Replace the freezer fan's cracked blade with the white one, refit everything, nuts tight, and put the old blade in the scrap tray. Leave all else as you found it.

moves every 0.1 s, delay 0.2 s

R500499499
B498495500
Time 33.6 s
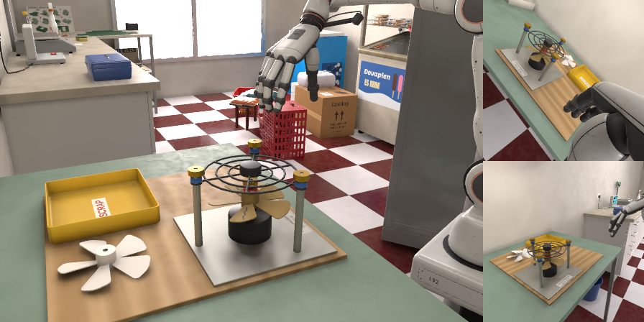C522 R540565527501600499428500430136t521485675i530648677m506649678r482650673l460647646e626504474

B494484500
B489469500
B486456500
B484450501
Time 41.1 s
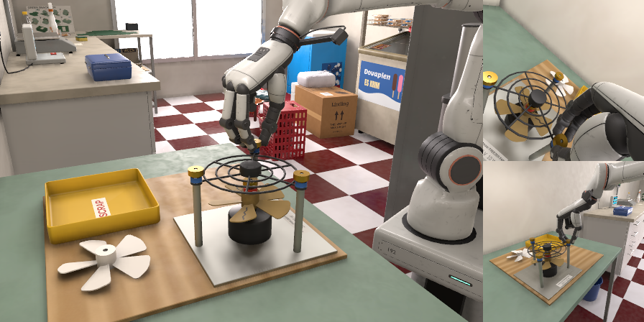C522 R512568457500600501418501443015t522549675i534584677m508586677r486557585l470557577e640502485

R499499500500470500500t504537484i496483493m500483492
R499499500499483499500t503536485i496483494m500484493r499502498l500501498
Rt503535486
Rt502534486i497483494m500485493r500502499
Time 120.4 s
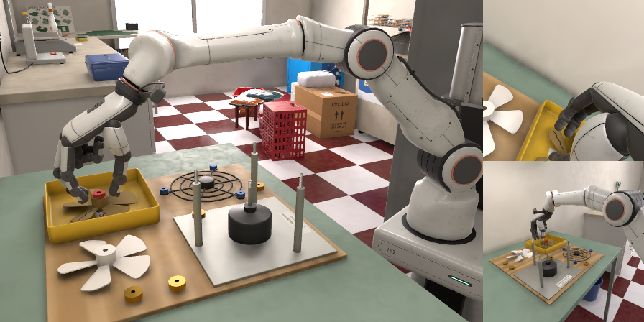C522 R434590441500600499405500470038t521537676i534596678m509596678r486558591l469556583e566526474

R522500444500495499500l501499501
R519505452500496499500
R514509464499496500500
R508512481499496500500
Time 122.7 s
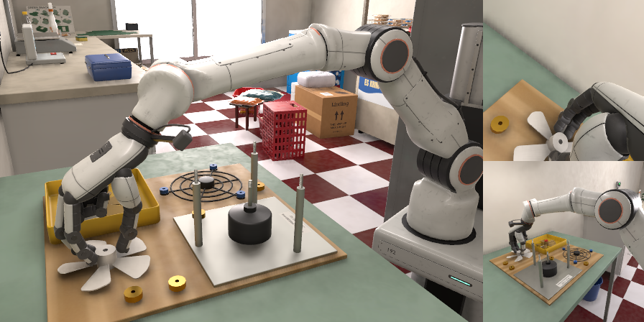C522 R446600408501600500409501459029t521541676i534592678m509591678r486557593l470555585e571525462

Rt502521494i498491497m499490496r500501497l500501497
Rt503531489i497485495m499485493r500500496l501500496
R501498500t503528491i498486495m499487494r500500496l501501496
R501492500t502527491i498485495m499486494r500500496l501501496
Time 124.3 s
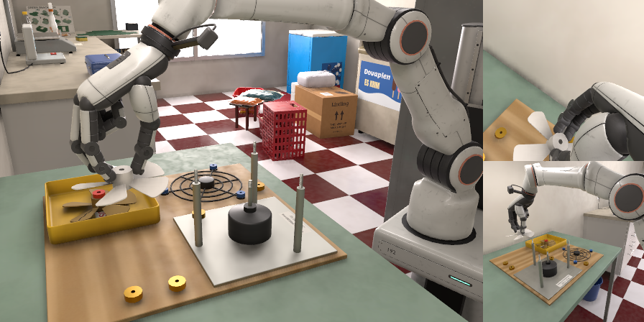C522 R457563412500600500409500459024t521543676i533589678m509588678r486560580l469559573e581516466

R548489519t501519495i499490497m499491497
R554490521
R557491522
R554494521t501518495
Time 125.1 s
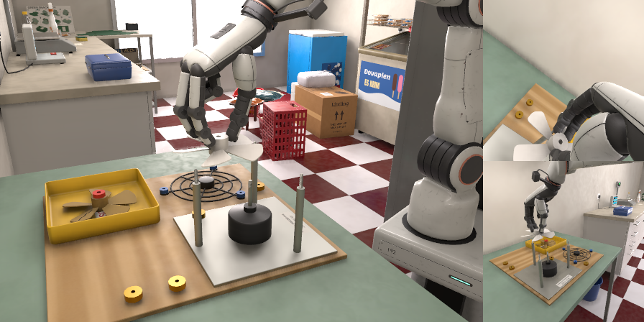C522 R497555427499600499409499459024t521543676i534589678m508588678r485561580l469559573e622501482

R516527506t501517495
R509525504
R503517502
R501508500
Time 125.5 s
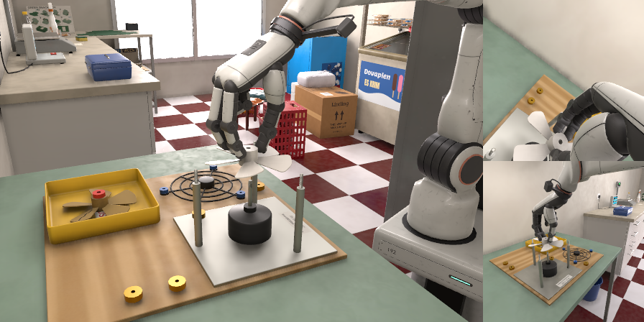C522 R508563431500600500409500459024t521543676i534588678m509588678r485561580l469559573e633501486

R500502500
hold
hold
R500502500500500501500
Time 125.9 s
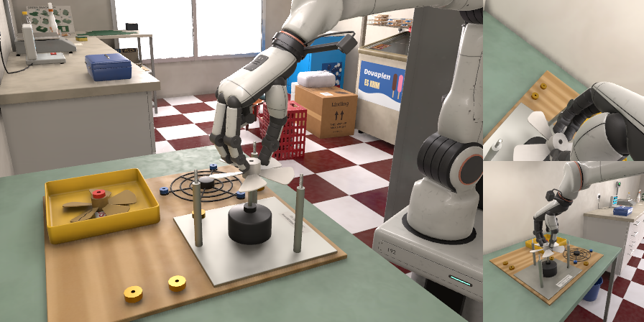C522 R509568431501600500409501459024t521543676i534588678m509588678r485561580l469559573e634501486

R500505500
R500506501
R500504501
R500502500
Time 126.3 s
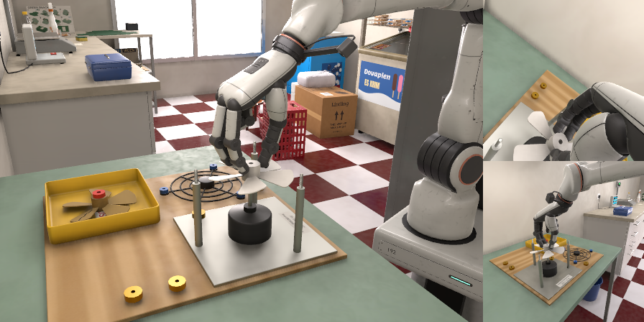C522 R509569431500600500409500459024t521543676i534588678m509588678r485561580l469559573e634501486

hold
hold
hold
R501501501
R501504501
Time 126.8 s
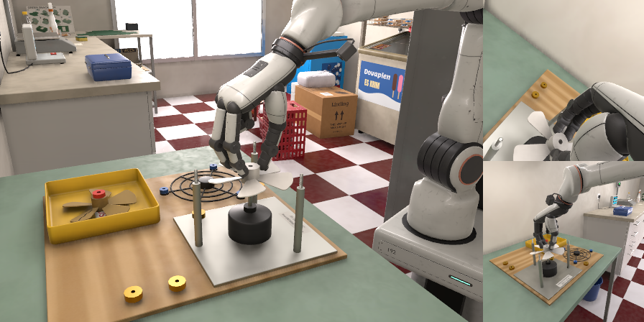C522 R508570431500600500409500459024t521543676i534588678m509588678r485561580l469559573e634501486

R500508501
R500512500
R500518500501500501500
R501523500
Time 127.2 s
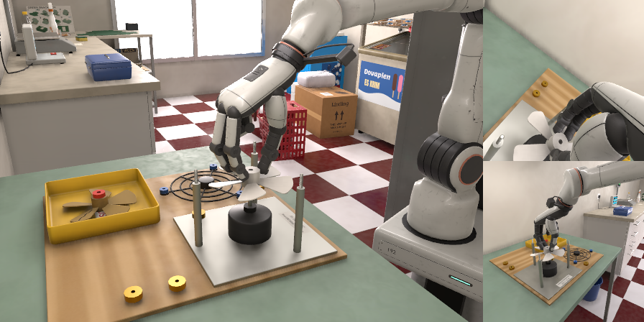C522 R508573431500600500409500459024t521543676i534588678m509588678r485561580l469559573e634501486

R500520500500500500500
R500513501t501513496i498493498m500494497
R500506501t500505499i499498499m500498499
Rt500499500i500501500m500501500
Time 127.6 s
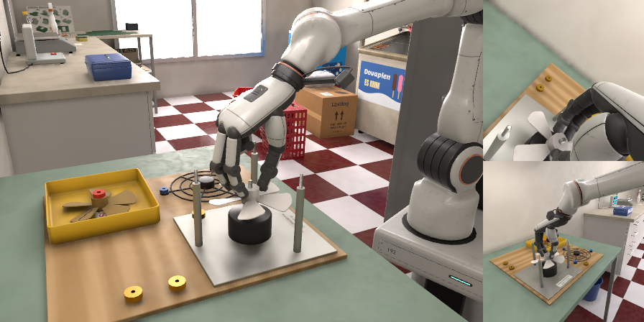C522 R508582431500600501409500459024t521543676i534589678m509588678r485561580l469559573e632501486

Rt500499500i501501500m500501500
Rt500498500i500502500m500502500
Rt500498500i500502500m500502500
Rt500497500i500503500m500503500
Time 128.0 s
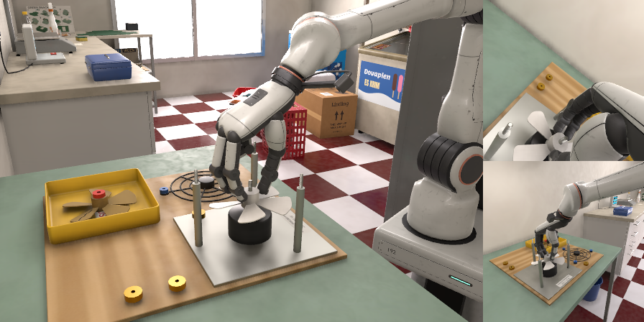C522 R508583431500600501409500459028t521541676i534590678m509590678r485561580l469559573e632501486

Ri500503500m500504500r500499502l500499502
R501494500t500496500i500505500m500506500r501497505
R500487500t501503500i499498500m500499500r501496514l501497512
R497478501t501507499m500495499r500498511l502497510
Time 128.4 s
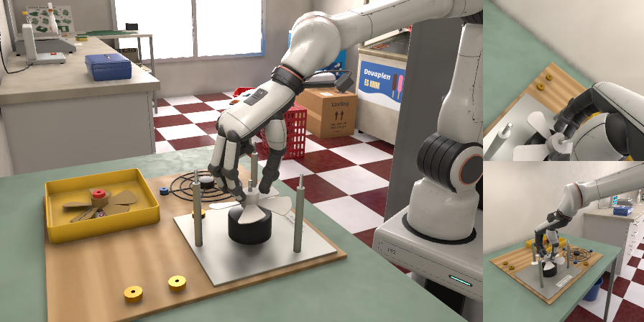C522 R508582431500600501409500459035t521538676i534594678m509594678r485560581l469558574e632501486

R493474503500501500500t501502500i500498500m500498500r500499508
R484478506500503500500t501505499i500497499m500497499r500500501
R473486509500504500500t501516496i499492498m500492497r500500497l500501497
R460497513499504500500t499500500i500499500m500499500r499500500l500500501
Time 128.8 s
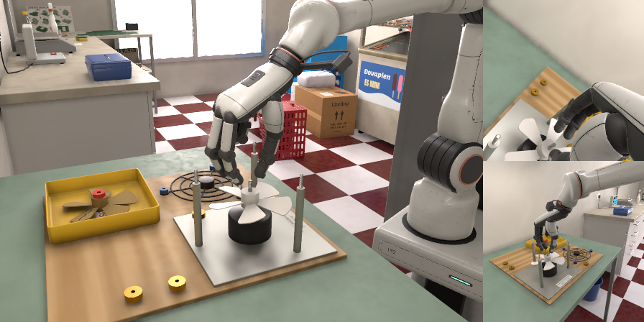C522 R506573432499600501409499460030t522541676i534592678m509592678r486557594l470555584e633501486

R451504516499504501500t500506499i500497500m500497499r500500498l500500499
R445510518500504501500t499490503i501505501m500505502r500500502l500500502
R443513518500505502500t500494502
R443515518500505502500
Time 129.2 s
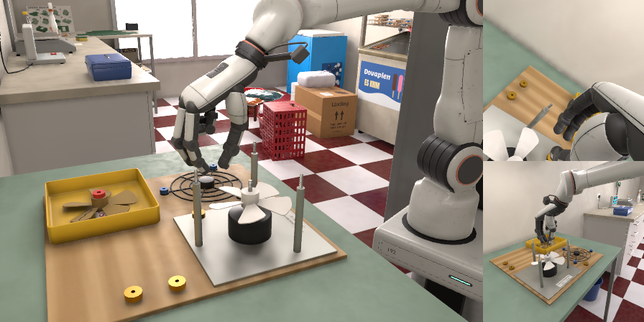C522 R488572438499600500406500465018t522548675i533588677m509588676r486557592l470555583e620501482

R443514518500505502500
R443514519500506503500
R443514519499506503500
R444514518499505503500
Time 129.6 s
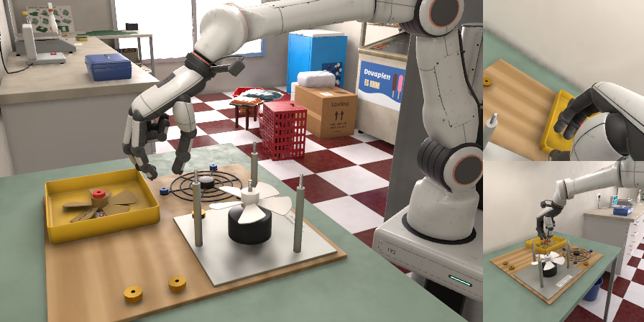C522 R463579446499600500404499472029t521542677i534592678m509592678r486557594l469556584e599506478

R445515518500505503500
R451515516500505503500
R460514513500504502500
R474511508500503502500
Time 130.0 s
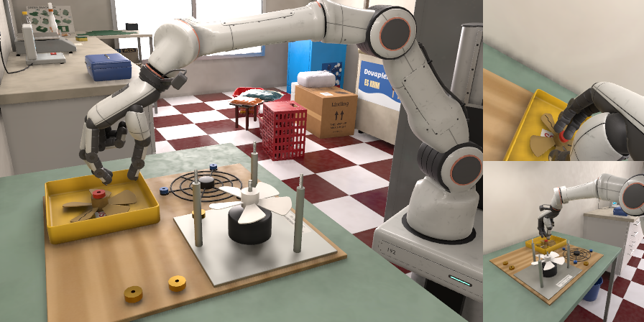C522 R439586454498600500402498479029t521542677i534592678m509592678r486557594l469556584e578517478

R485509505500502503500
R495504502500502503500
hold
R501498499500500501500
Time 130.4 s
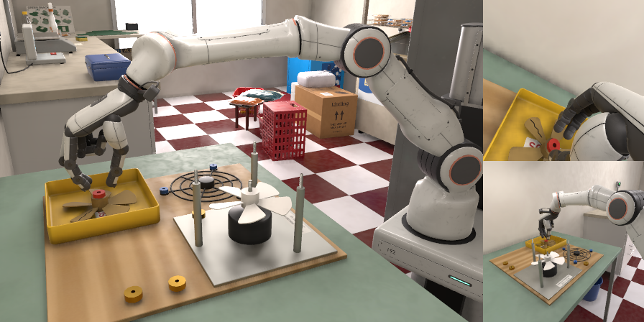C522 R429591458497600499402497483029t521542677i534592678m509592678r486557594l469556584e566526478

R501498500
hold
R501499500
R501504500
R501510500
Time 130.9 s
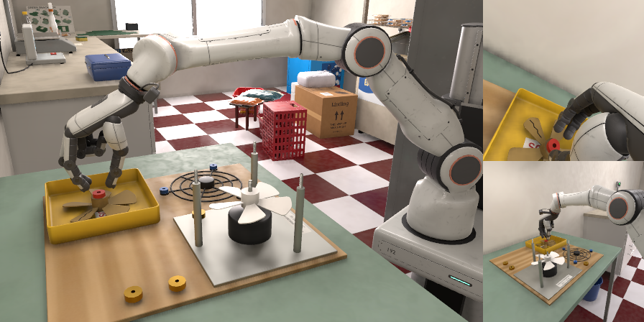C522 R429591458496600499401496483029t521542677i534592678m509592678r486557594l469556584e567525478

R502512500
R502510500t500504500i500498500m500497500
R501505500t500505500i500496500m500495500
R501502500501500500500
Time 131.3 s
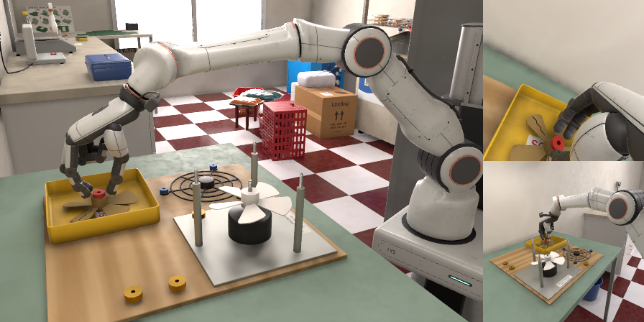C522 R429596458496600499401496483029t521542677i534592678m509592678r486557594l469556584e567526478

R501500500t500501500i500501500m500500499
Rt500506498i499500500m500498499r500500498l501500499
Rr500500496l501500497
Rt500506498i499497499m500497499r500500496l501500496
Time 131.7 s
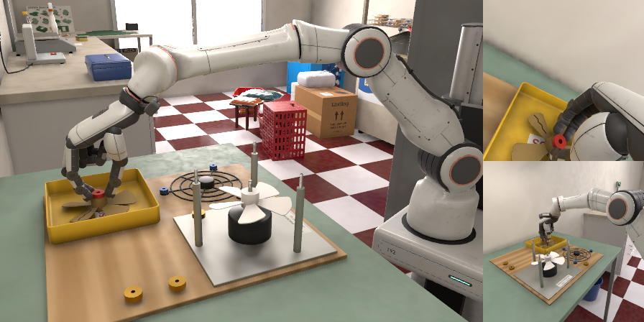C522 R429597458496600500401496483022t522545677i534589678m509588677r486557594l469556584e566526478

Rt500504499m500496499r500501497l500501497
Rr500501498
R502496500
R502493500
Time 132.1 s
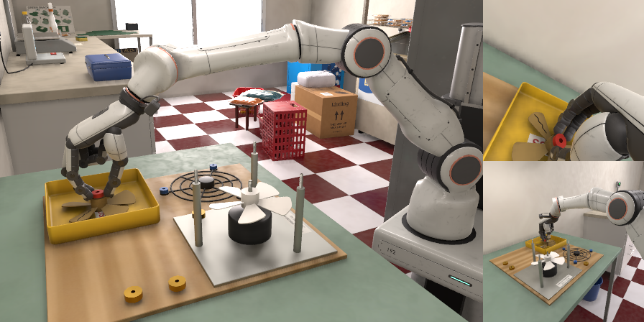C522 R429597458496600500401496483019t522548676i533588677m509588678r486558589l470556580e566526478

R501490500t500505499
R501490501t500506499r500500499l500500499
R501493501m500496498r500501498
Rt500507498i500498500m500495498l501500498
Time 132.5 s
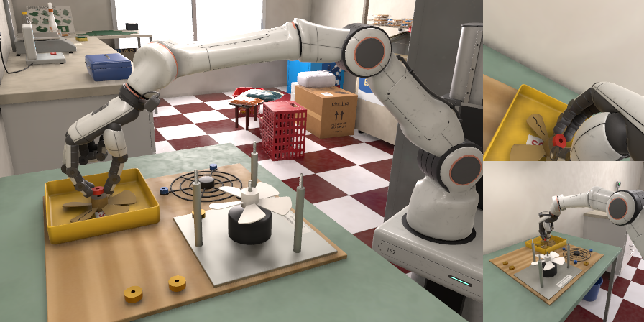C522 R429594458496600500401496483019t522548676i533588677m509587678r486558588l470557580e567526478

Rt500508498i500497500r499501498
Rt500509497m500494498r499501497l500501498
Rt500510497i500496499r500501497l500501497
Rt500512497i499496499m499493498r500501496l500501497
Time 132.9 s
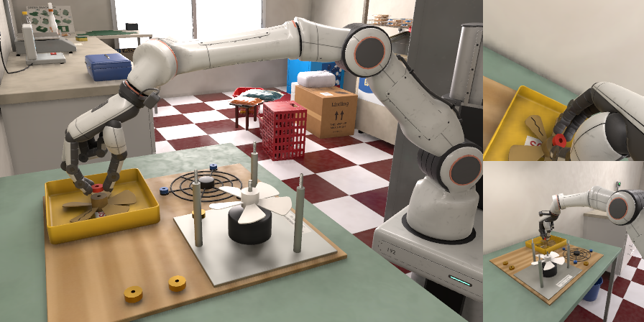C522 R429593458496600500401496483018t522548676i533587678m509587677r486559586l470557578e567526478

Rt500509498r500501496l501501497
R502499499t500508498i499497499m499494498l500501497
Rt500506498i500498499m500496498r500501498l500501498
Rt500504499i500499500m500497499
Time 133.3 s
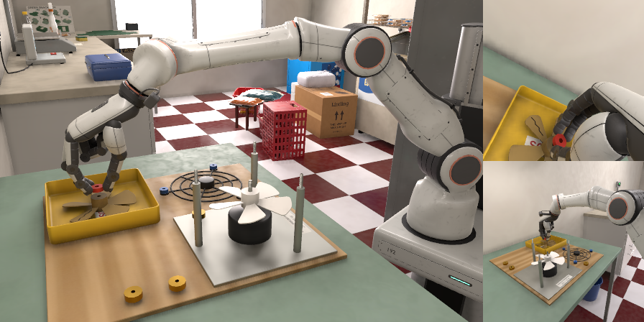C522 R429593458496600500401496483017t522549676i533587678m508587678r486560581l469558574e567526478

R501498500t500503499i501500500l501500501
Rr500500501
R503496500m500497499r500499502l501499502
R507493498t500503499i499500500r500499502l501499502
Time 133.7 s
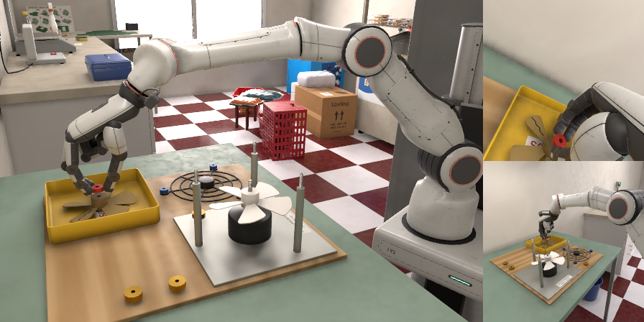C522 R429593458496600500401496483018t522548676i534587678m508587678r486560580l469559573e567525478

R517488495r499499502
R530484491r499500502l500499502
R542481487
R551480484t500506499i500498500m500496498r500500499l501500500
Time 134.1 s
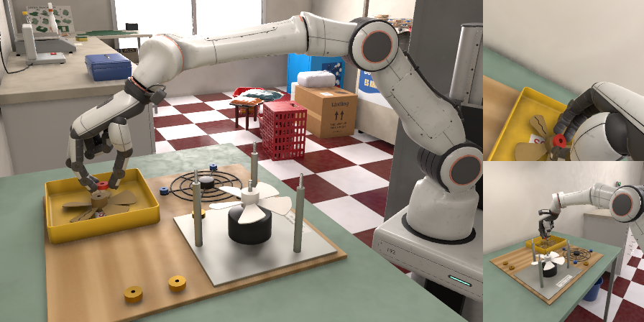C522 R434590456496600500401496483019t522547676i533588678m508587678r486559583l469558575e570523478

R557481483501500500500t500507499m500495498r500501497l501501498
R558482482t500508498i500497499l501501497
R559483482t500506498i500498499m500496498r500501497
R559483482t500504499i500500499m500497499l500501499
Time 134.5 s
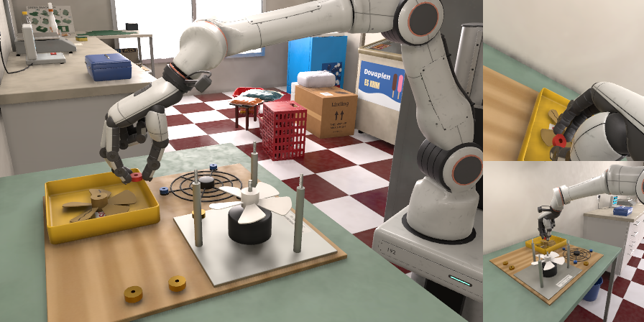C522 R455582449494600501402494484018t522548677i533587678m509587678r486560582l469558575e589510477

R558482482t500502499i500501500m500498499r500500501l500500501
R557482482501500499500t500503499m500497499
R557483482t500506499i500498500m500496499
R557486482t500508498i499497499m500495498r500501499l501500499
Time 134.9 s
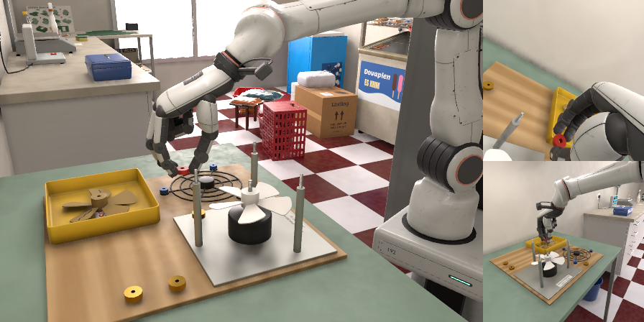C522 R479575441493600501402494484019t522547676i533588677m509587678r486560581l469559574e612502479

R552491484t500509498i499496499m500494498r500501498
R545497487t500507498i500498499m500495498l500501498
R531504491t500506498i500499500r499501498
R517509494501499498500t500505499m500496499r499500499
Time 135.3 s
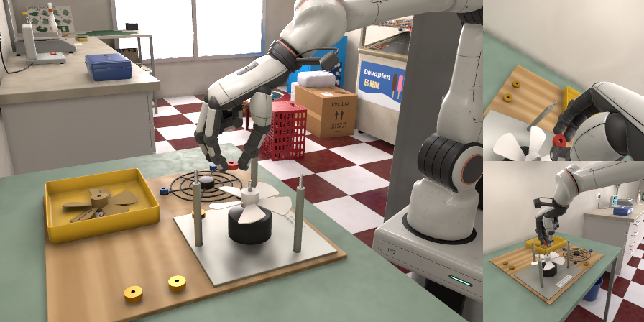C522 R502570433492600502402493484017t522548676i533587677m509587678r486561581l469559574e631501486

R507508497t499504499r500500501l501500501
R502504499500500499500l501499501
Rt500504499i500499500m500497498r500499502l501499502
Rt500503499i500501500m500498499r500499502l501499502
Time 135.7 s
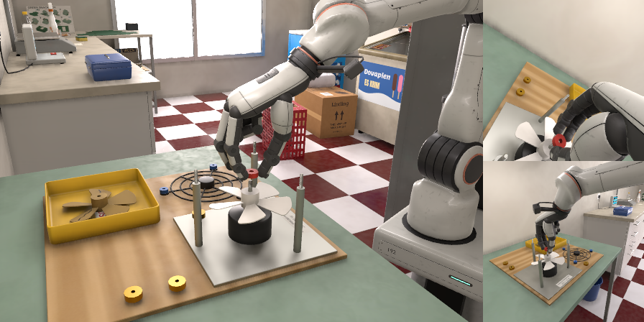C522 R509573431494600503402494483018t521547677i533587677m509587678r486561581l469559573e637501489

Rt500502499r500499504l501499503
Rr500499504l501499504
Rt500503499i500499500m500497499l501499503
R499500500
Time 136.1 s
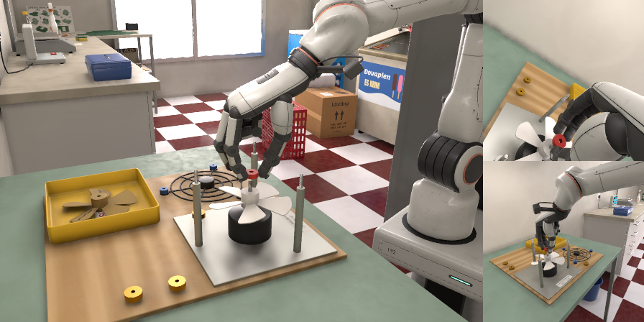C522 R509573431494600503402494483019t521547676i533588678m509587678r486559584l469558576e636501489

Rt500504499r500500499l501500499
hold
Rt500505499m500496498r500500498l500501498
Rt500506499i500498500r500501497l500501498
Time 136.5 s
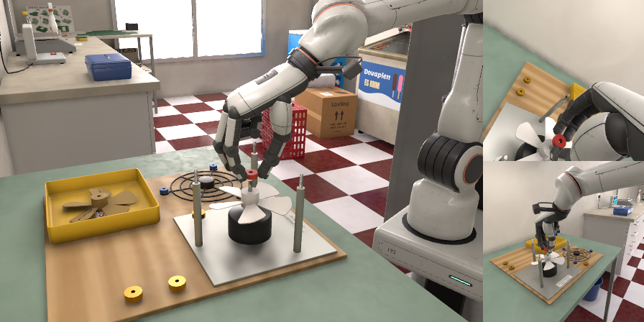C522 R509573431494600503402495483019t521547676i533587678m509587678r486559586l470557578e636501488

R500500501l500501497
R500502502499500500500r499501497
R500505502498500501500t500504499i500499499m500497499
R500505501t500503499i500500499r500500501l501500501
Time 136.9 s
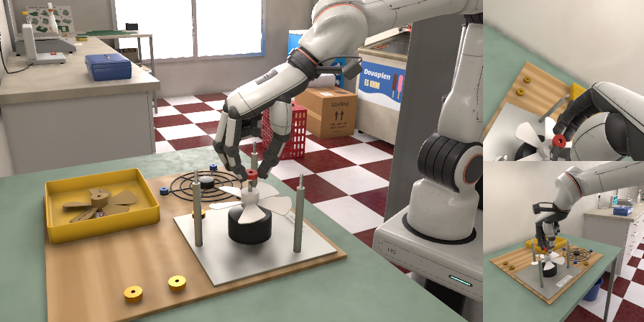C522 R509573431494600502402494483018t521547677i534587678m509587677r486560583l469558575e636501488

R500505501r500499502l501499502
Rr500499503l501499503
Rt501504499
Rt501506499i499499500l501500500
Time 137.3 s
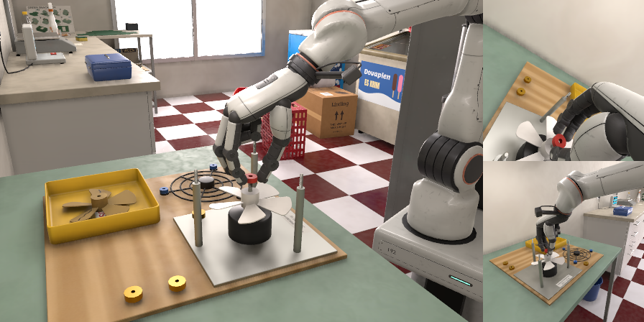C522 R509576431493600501402493483019t521547676i534587677m509587677r486559583l469558576e637501489

Rm499496499r500501498l500501498
Rr500501497
R500501500501500498500r500501497l500501498
R500503500502500497500t500504499i500499500m500497499
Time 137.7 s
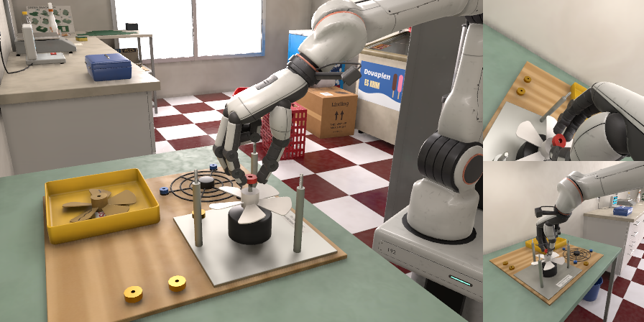C522 R509576432493600501402493484018t522548677i533587677m509587678r486559584l469558576e637501489

R499507500t499503499r500500501l501500501
R500509500m500498499r500499502l501499502
R501509500t499503499r500499503l501499503
R500507500t500502499i501500500
